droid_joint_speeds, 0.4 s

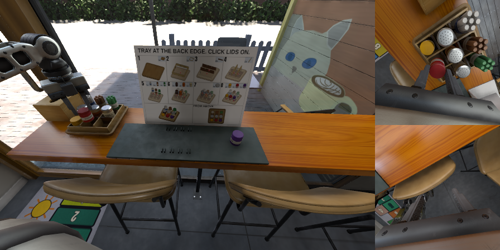R joints 127 71 -117 93 -78 98 20, 422 -416 184, 0 0 -100, 0 -100 0, 70. L joints 88 81 -82 83 89 -95 61, 402 528 106, 0 0 -100, 87 -50 0, 38. Torso joints 484. Base. Head 17 43. Camera 119 24 413, 70 22 -68, 29 -96 0

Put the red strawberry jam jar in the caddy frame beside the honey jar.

[0.00, 0.00, 0.00, 0.00, 0.00, 0.00, 0.00, 0.36, -0.15, 0.01, -0.06, 0.00, 0.01, 0.21, 0.00, 0.74, 0.000, 0.000, 0.000, 0.000, 0.00, 0.00]
